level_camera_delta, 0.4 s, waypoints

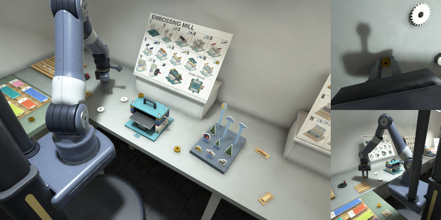R -291 694 936, 0 100 0, 27 0 -96, 27. Base. Camera 702, 3 66 75, 100 -5 0

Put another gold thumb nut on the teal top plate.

R532446458500452500489 B500500500
